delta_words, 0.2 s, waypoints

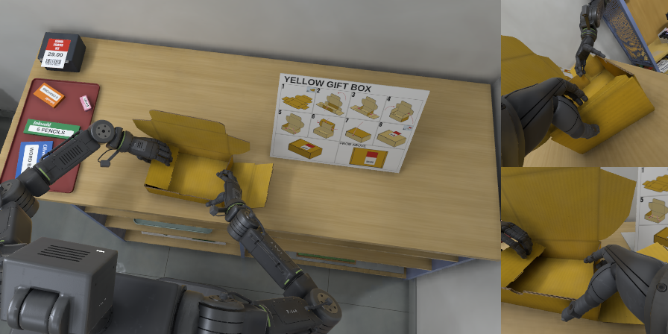R -103 1241 401, -65 71 27, 35 -4 94, 81, tips 13 -14 102, 17 85 106, 9 93 103, -13 90 101, -24 84 88. L -278 1243 487, 32 95 -5, -93 32 16, 47, tips 12 -10 104, 18 -68 105, 4 -69 105, -11 -65 102, -23 -67 92. Base. Camera 1303, 0 93 35, 100 0 0

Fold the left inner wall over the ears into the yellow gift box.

R down 3 away 1 tipnear 1t500501500i500501500m495501500r502495501l500501500 L right 2 down 7 away 3 tipaway 1 cw 1 tipleft 6 close 1t500500500i500499500m500499500r500500500l500500500 B500500500
